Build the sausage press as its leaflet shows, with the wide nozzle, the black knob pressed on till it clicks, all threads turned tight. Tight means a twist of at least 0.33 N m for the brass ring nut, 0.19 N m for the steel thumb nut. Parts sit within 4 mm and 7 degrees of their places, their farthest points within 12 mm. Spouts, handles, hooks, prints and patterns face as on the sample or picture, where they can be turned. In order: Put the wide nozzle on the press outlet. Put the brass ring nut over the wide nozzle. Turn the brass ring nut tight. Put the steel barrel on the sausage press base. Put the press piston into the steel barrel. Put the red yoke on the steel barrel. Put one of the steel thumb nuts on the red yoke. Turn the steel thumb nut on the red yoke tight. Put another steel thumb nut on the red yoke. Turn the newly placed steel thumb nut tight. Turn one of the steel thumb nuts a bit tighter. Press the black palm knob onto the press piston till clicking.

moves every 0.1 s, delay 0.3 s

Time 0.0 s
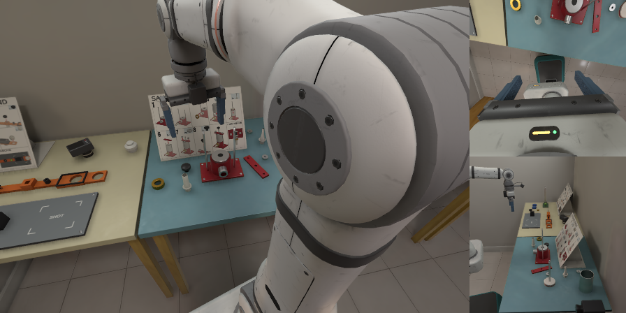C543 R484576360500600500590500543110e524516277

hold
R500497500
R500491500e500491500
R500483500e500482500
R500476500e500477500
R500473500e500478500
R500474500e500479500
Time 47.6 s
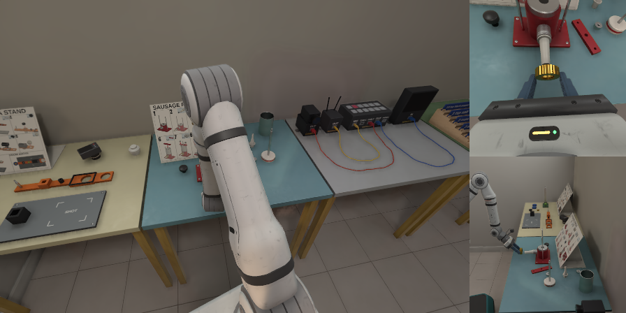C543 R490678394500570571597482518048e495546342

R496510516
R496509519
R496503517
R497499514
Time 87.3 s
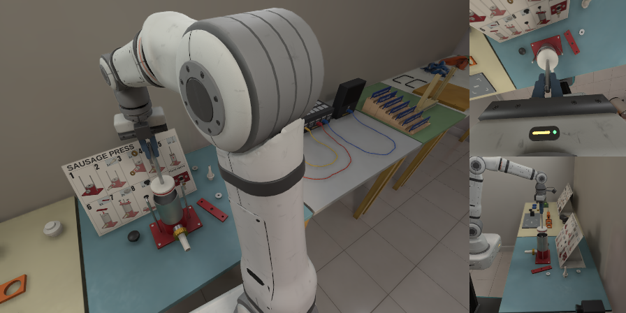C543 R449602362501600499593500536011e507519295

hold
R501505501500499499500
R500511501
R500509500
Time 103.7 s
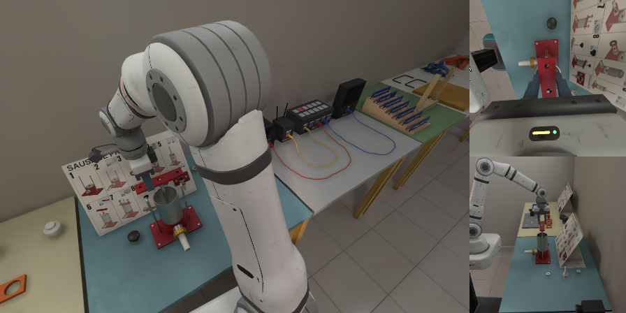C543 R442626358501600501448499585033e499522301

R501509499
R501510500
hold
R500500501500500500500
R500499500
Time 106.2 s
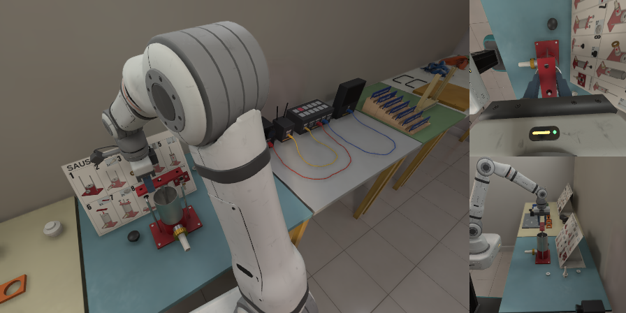C543 R442627358500600500448500585033e498523302

R501509500
R500503500
hold
hold
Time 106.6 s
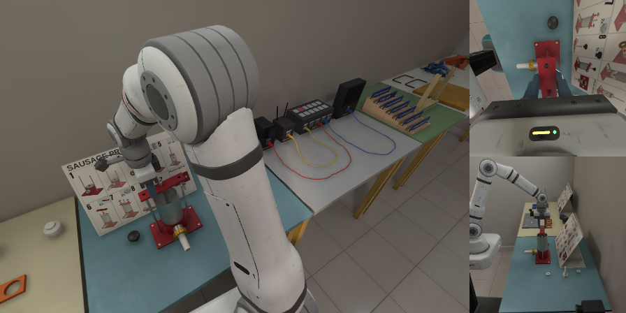C543 R442635358500600500448500585033e496524305

hold
R500501500
R501503500
R501505500501500499500
R500505500
R500505499
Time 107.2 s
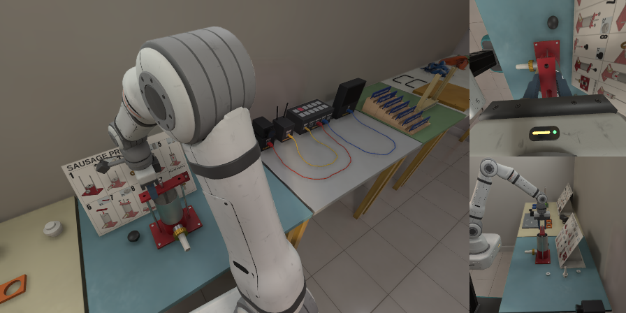C543 R442636358500600500448500585033e495524305

R500505500
R501505500
R501505500
R500505500
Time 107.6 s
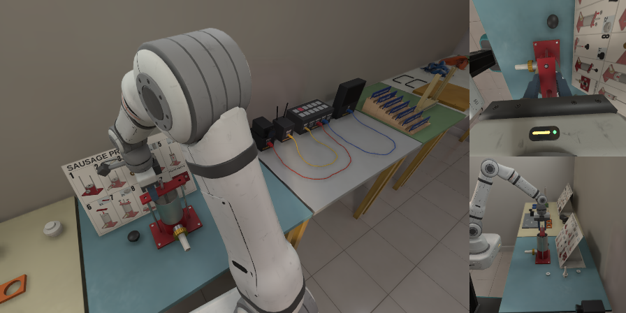C543 R442638358501600501448500585033e494525306

R500505500
R500504500
R500504500
R500504500
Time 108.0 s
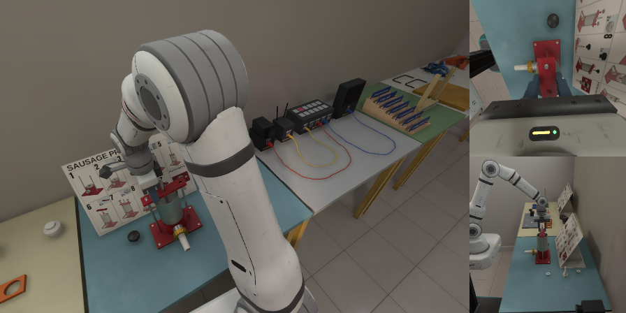C543 R442641358501600501448500585033e493525307

R500504500
R500503500
R500500500
hold
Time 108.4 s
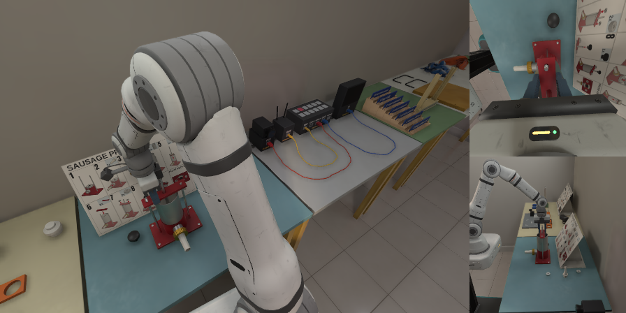C543 R442642358501600501448499585033e493526307

hold
hold
hold
hold
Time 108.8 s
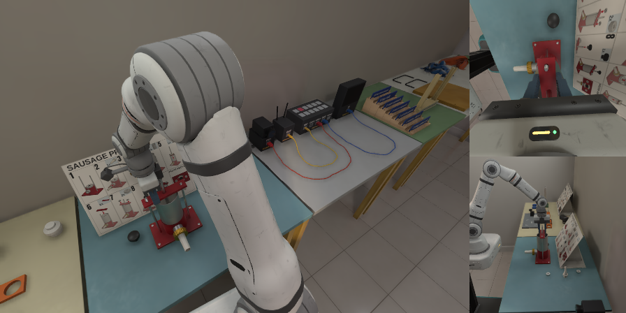C543 R442642358501600501448500585033e493526307

R500500500500500500525
hold
hold
hold
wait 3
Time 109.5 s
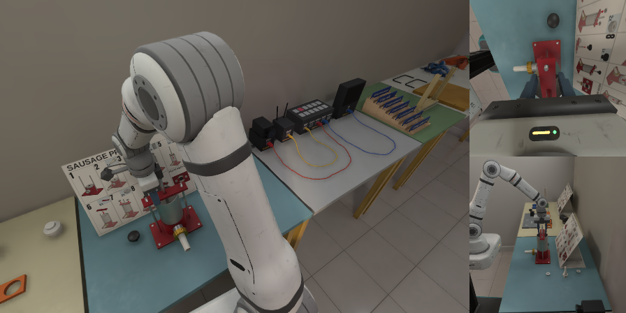C543 R442642358501600501448500585051e493526307

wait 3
R500488500
R500475500
R500460500502501503500
R500452501504503505500
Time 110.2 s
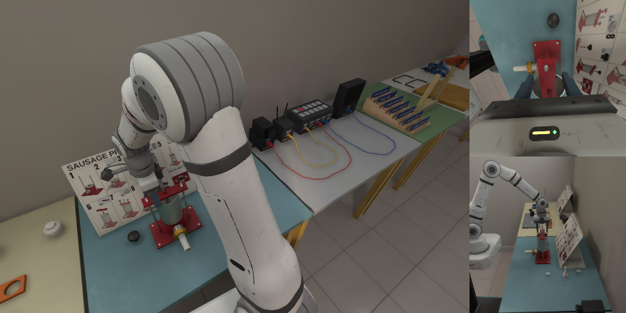C543 R442642358501600501448500585058e493525307

R504449503507507508500
R512455506508511509492
R528471509507515508500
R542488511504518505500
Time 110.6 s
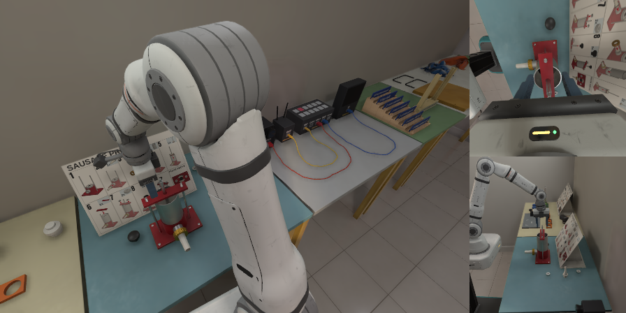C543 R442625359496600505451493587058e503520297

R548497512502519503500
R548501513501520503500
R546506514500520502500
R542512516499520501500
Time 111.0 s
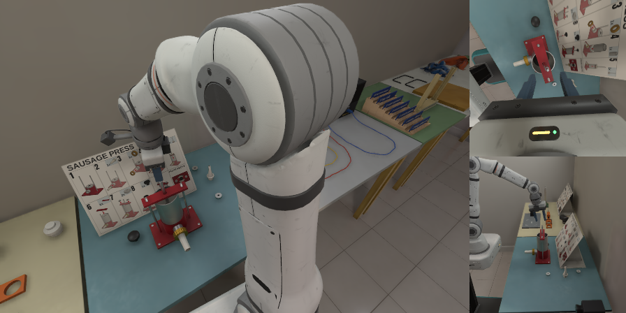C543 R455615362488598516473482594050e515517288

R536523519497519500500
R530534521496519499500
R521543523494517498500
R514548524493515498500
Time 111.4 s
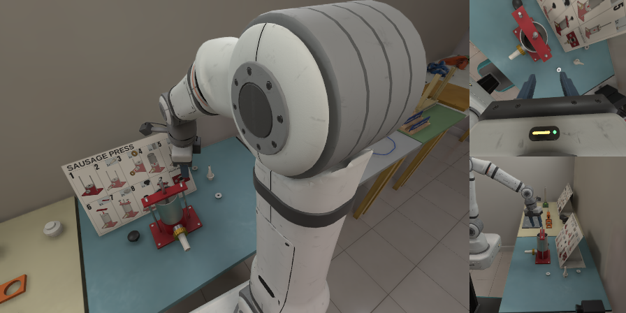C543 R474618368490598518501482598050e518517288

R510551524493514498500
R510551523494513498500
R509551523495513498500
R509551523495513498500
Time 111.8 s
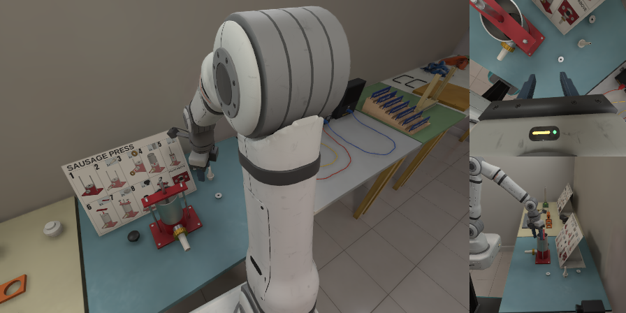C543 R482636378495599511525491596050e511522308

R508550524496512499500
R508548523497512499500
R507540520498510499500
R505531515499507500500
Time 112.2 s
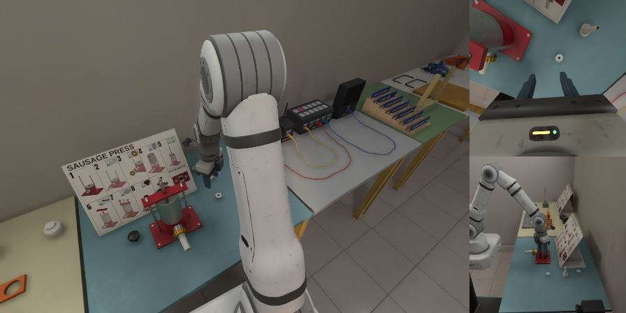C543 R486658388499600503542498591050e506533330

R504521510500505500500
R503513506500503500500
hold
R500501501501501500500
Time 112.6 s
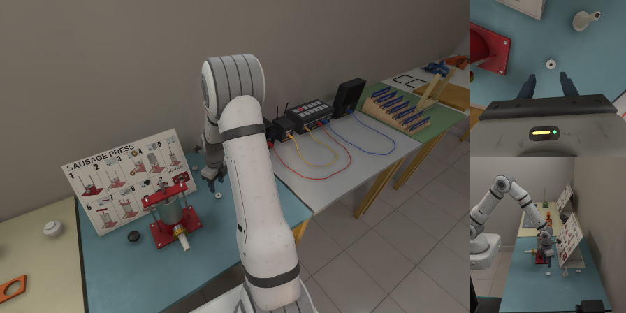C543 R489674395500600500554500584050e504543342

hold
R500500499500500500500
hold
hold
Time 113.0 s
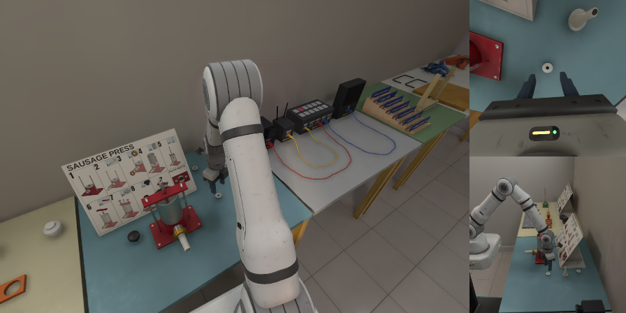C543 R489676397500600500556500583050e504544343

R500509500
R500519501
R499528501
R499531500
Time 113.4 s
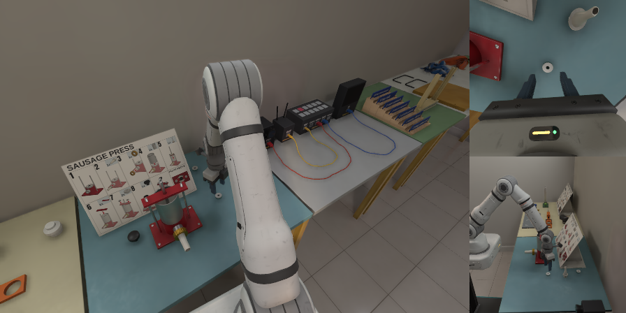C543 R489677397500600500556500583050e504544344

R500526499
R500518500
R500508500
R500502500
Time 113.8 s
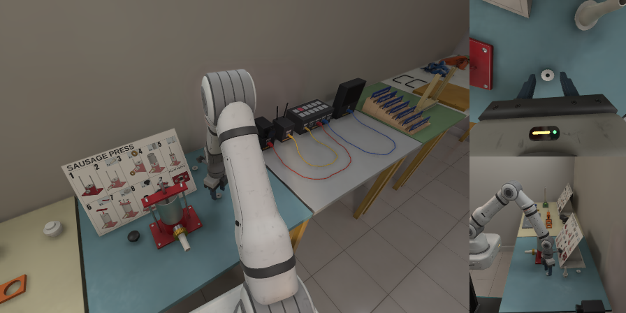C543 R489689397500600500556500583050e502552351

hold
R500500500500500500460
R500500500500500500460
R500500500500500500460
R500500500500500500460
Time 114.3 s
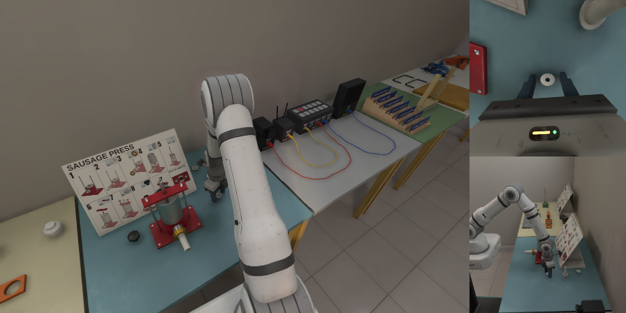C543 R489691397500600500556500583050e502553352

hold
hold
hold
hold
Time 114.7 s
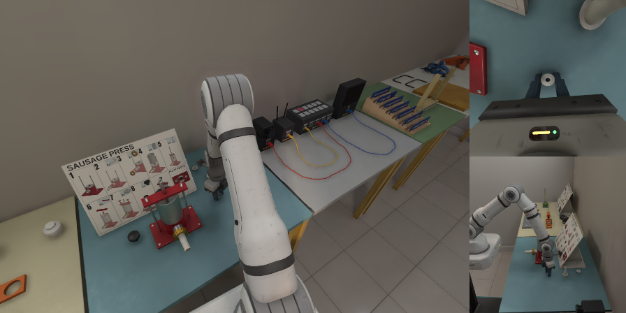C543 R489692397500600500556500583026e501553352

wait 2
R500488499
R499476498500501500500
R496462495501503500500
R492455492501505500500
R489450490501507500500
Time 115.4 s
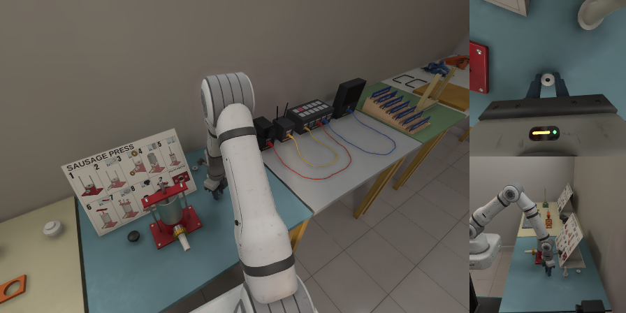C543 R488687397500600500556500583026e502550349

R488450488501507500500
R487450488501507501500
R487449489501507501500
R488449489502507502500
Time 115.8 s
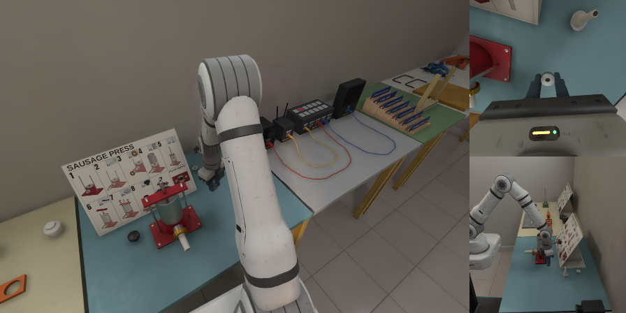C543 R484667393500600502563498577026e503537335

R488450489503507502500
R487450488503507502500
R484452486502507502500
R478461479500505501500
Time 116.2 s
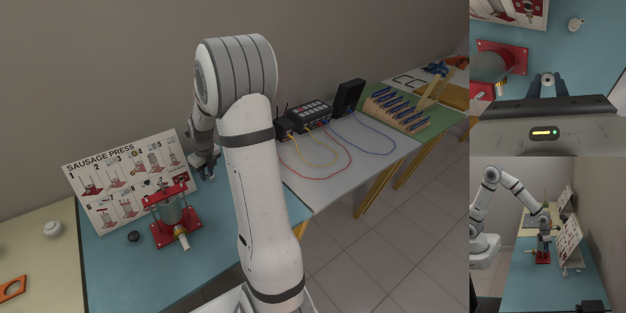C543 R479646388498600506571497570026e506527320

R472473472497503500500
R470486470495501498500
R473495472495499498500
R481500480496498498500
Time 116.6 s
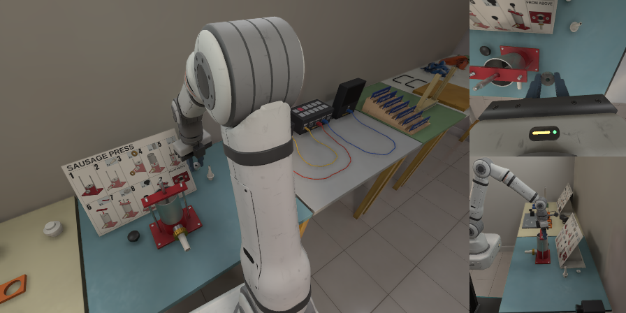C543 R470629379498600506576498565026e508522307

R489501487
R495501494
R498500498499500500500
hold
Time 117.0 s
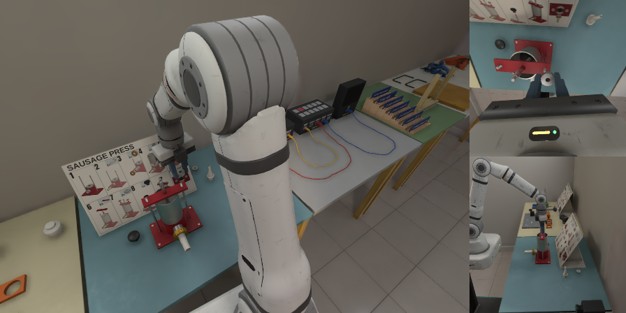C543 R462628370501600501575499566026e505522304

hold
R501507500
R502514499
R501516499
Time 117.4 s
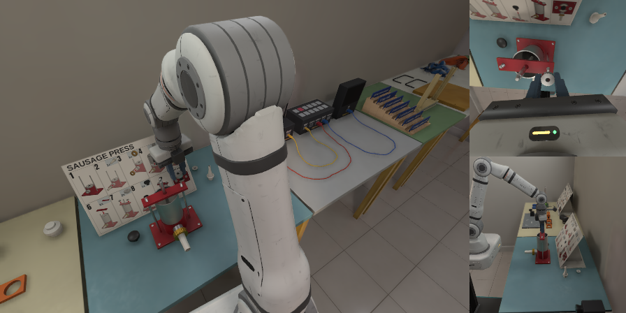C543 R461628370501600500575499566026e505522304

R501513500
R500507500
R500502500
hold
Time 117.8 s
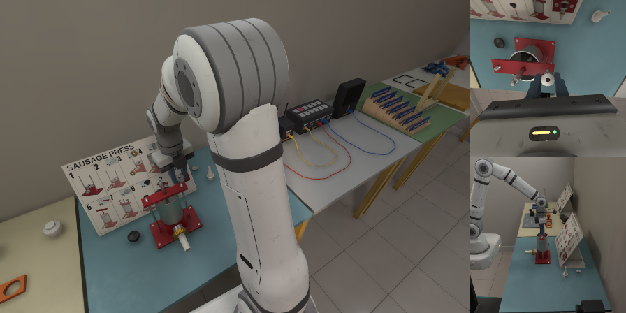C543 R462634370501600500575499566026e503523307

hold
R500501500
R500503500500501501500
R500505500
R501505499
